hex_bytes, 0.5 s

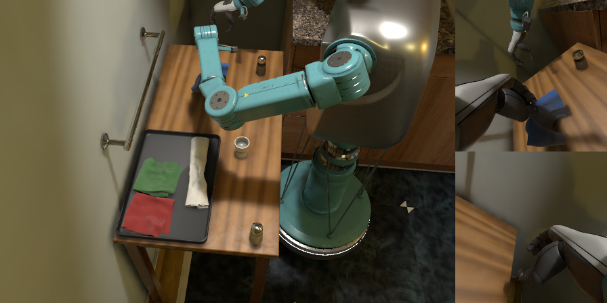R -27 985 1331, -13 99 6, -88 -14 45, 45, tips 15 16 124, 21 77 125, 4 77 125. L -56 956 1084, 1 100 -1, 8 -1 -100, 0, tips 15 -45 122, 22 -56 125, 4 -55 124. Base. Camera 1107, 0 81 59, 100 0 0

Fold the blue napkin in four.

80080080080080080087280080080080080080080080080080080D7ED8047FA7F9FFF800800800800800800800800800800800800
